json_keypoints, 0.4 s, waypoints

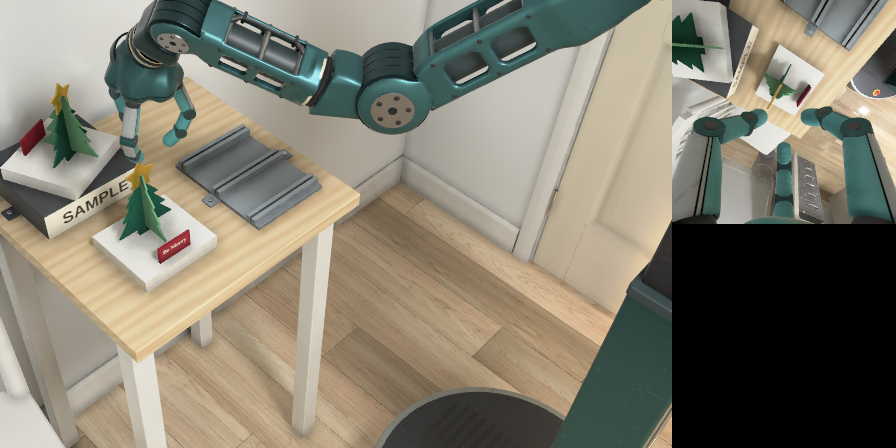R 556 344 224, 6 5 -100, -100 0 -6, 45, tips 0 -31 152, 27 15 152, -27 15 153. Base. Camera -209 861 983, 44 -55 -71, -73 -68 7
{"arm": {"points": [548.1, 338.7, 343.3, 587.9, 344.3, 225.7, 523.2, 344.3, 221.6], "thumb": [0.0, -30.5, 152.4], "index": [26.6, 15.4, 152.2], "middle": [-26.8, 15.4, 152.9]}, "base": [0.0, 0.0, 0.000]}

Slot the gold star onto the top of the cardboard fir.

{"arm": {"points": [545.6, 339.5, 352.2, 584.8, 344.7, 234.4, 519.9, 344.7, 230.7], "thumb": [0.0, -30.6, 152.4], "index": [25.9, 14.8, 153.1], "middle": [-26.8, 15.6, 152.8]}, "base": [0.3, 0.0, -0.001]}
